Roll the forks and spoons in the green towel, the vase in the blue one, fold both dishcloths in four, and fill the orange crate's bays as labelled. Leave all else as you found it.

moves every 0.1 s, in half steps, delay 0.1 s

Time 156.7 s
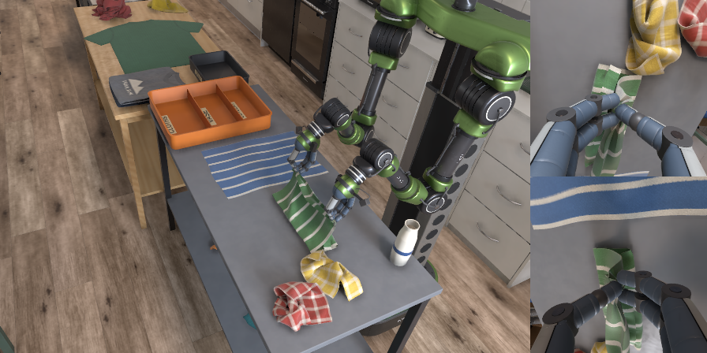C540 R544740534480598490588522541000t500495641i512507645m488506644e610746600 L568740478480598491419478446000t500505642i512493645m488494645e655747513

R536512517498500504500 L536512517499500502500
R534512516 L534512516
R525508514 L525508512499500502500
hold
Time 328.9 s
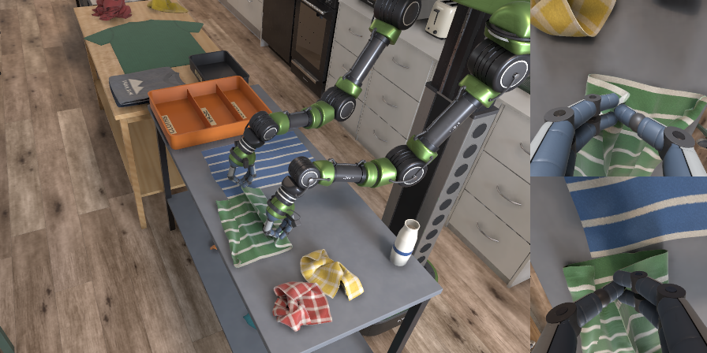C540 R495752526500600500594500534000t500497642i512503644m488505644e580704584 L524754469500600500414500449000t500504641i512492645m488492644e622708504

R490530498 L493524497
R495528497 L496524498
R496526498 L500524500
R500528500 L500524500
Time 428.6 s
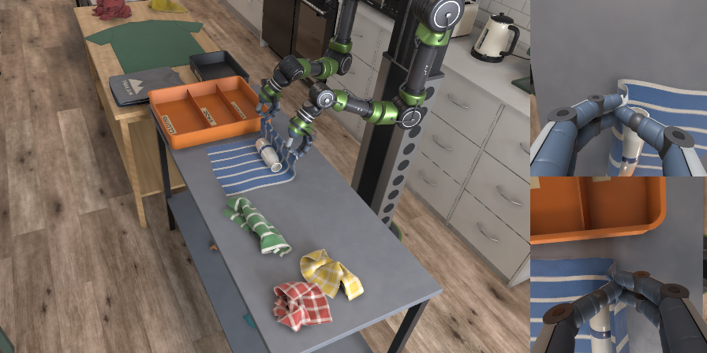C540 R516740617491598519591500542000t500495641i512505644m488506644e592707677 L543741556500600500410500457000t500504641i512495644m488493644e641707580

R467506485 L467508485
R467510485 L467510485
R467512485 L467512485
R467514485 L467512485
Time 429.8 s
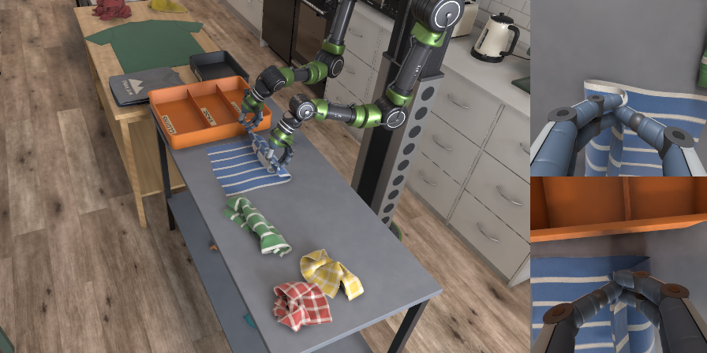C540 R499748609491598519591500542000t500495641i512505644m488506644e581705666 L527748549500600500410500457000t500504641i512495644m488493644e626706577

R487526494 L489526495
R490524498 L491524496
R492524498 L493524497
R496524498 L495522497
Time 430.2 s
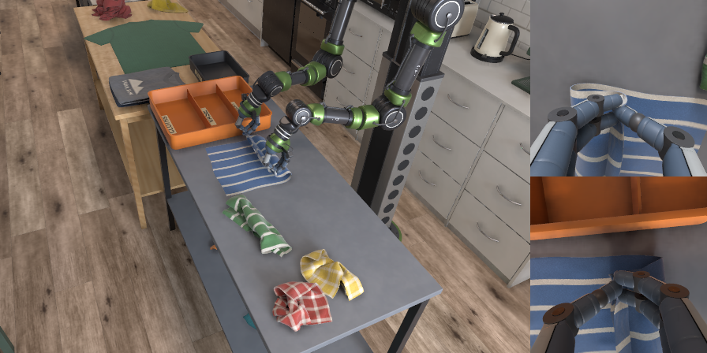C540 R497753608491598519591500542000t500495641i512505644m488506644e580704665 L525753548500600500410500456000t500504641i512495644m488493644e625705576

R498522499 L498522499
R500522500 L500522500
R500522500 L502522501
R499522502 L500522500
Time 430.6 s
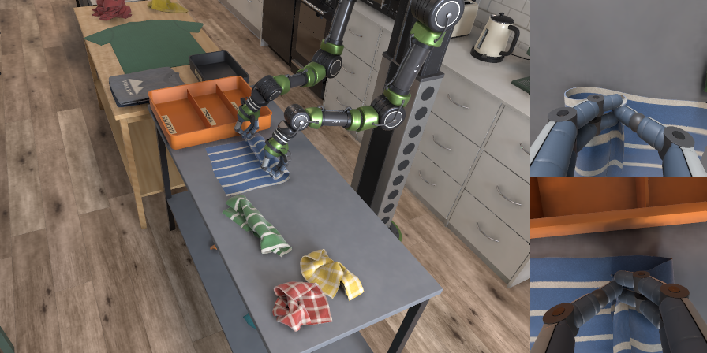C540 R496757607491598519591500542000t500495641i512505644m488506644e579704665 L524758547500600500410500456000t500504641i512495644m488493644e624705576

R499522502 L502524501
R501522503 L500522500
R502522501 L502522501
R502522501 L502520501
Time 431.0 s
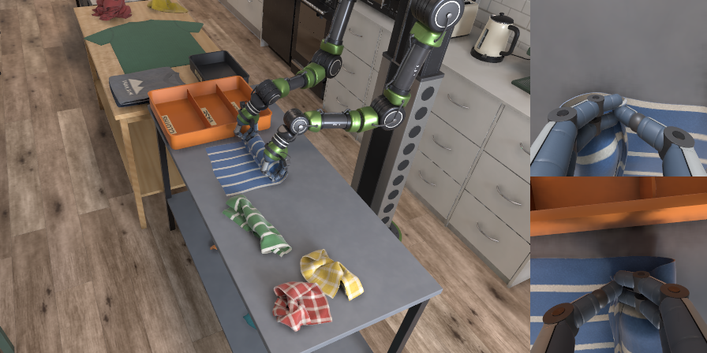C540 R496762607491598519591500542000t500495641i512505644m488506644e579704665 L524762547500600500410500457000t500504641i512495644m488493644e624705576

L502514501
hold
hold
hold
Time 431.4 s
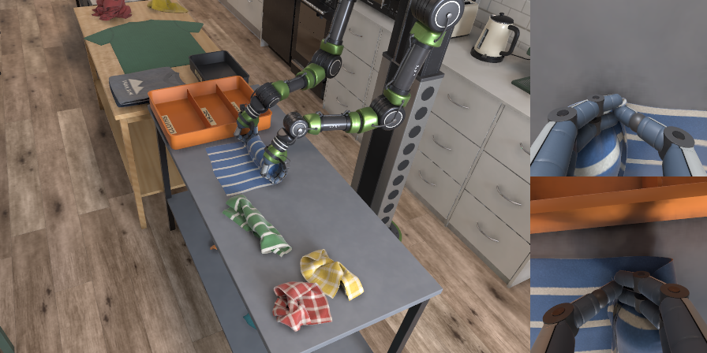C540 R496764607491598519591500542000t500495641i512505644m488505644e579704664 L524765547500600500410500456000t500504641i512495644m488493644e624705576

hold
R501504503 L502504501
R501508503 L500508500
R499512502 L500510500
R500512500t500514493i500488495m500488495 L500510500t500482490i500515493m500518492
R498508499t500511495i500492496m500491496 L498506499t500485492i500512494m500515493
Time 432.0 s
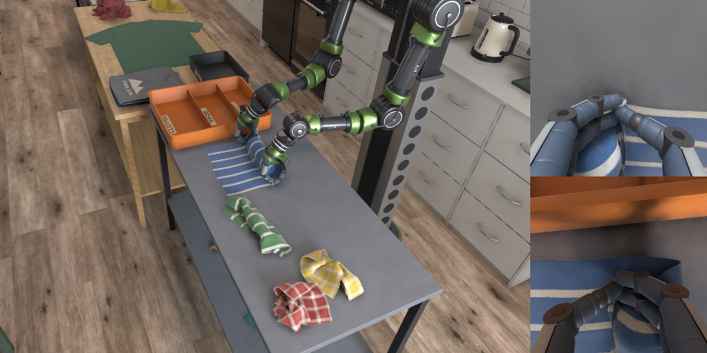C540 R496766607491598519591500542000t500495641i512505644m488505644e579704664 L523766547500600500410500456000t500504641i512495644m488493644e623705576

R498504499t500509496i500493497m500493497 L496502498t500487493i500510495m500513494
R496500500t500505498i500497498m500496498 L496500498t500492496i500506497m500509496
R494498499t500496502i500504501m500504501 L496498498t500503502i500496501m500499500
R495498497t500489503i500510502m500510502 L496498498t500512504i500490502m500492502
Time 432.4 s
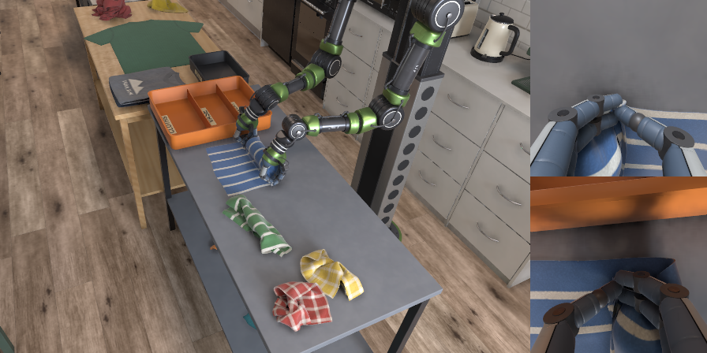C540 R495767607491598519591500542000t500495642i512505644m488506644e578704664 L523767547500600500410500456000t500504641i512495644m488493644e623705576

R495498497t500488504i500509502 L495498497t500513504i500489502m500491502
R495496497t500488503i500510502m500513502 L495498497t500514504i500489502m500489502
R495496497t500494501i500506500 L495498497t500507502i500494501m500494501
R496498498t500494500i500506500m500512501 L495496497t500506500i500494500m500494500
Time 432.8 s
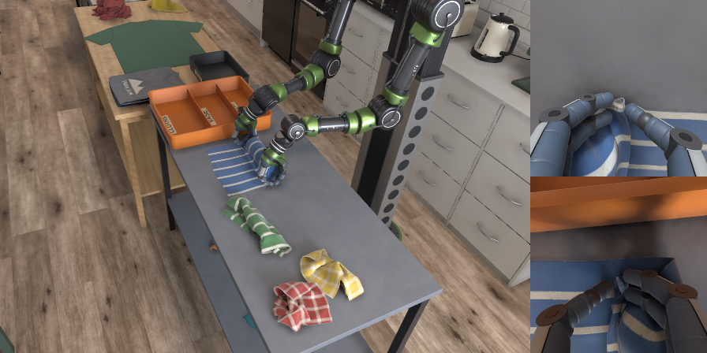C540 R494767606491598519591500542015t500483645i512515646m488515646e577703663 L522767546500600500410500456015t500517645i512484646m488485646e621705575

R496498498t500497500 L496496498
R496498498t500495500i500506500m500510500 L496498498t500505500i500495500m500494500
R495496497t500496500m500508500 L496498498
R496490500t500496500i500504500m500507500 L495490496t500503500i500496500m500496500
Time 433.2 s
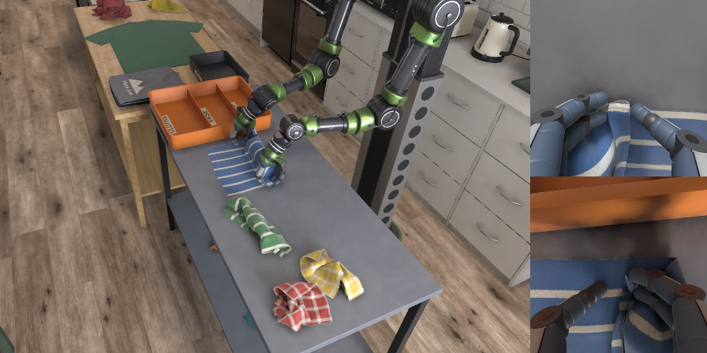C540 R493766606491598519591500542029t500478646i512521646m488526647e576703662 L521767546500600500410500457027t500523645i512479646m488479646e620704575

R496482500m500504500 L496480494t500502500
R496476500m500498500 L498474495
R494472499m500495500 L498472495
R494472499m500494500 L496472494
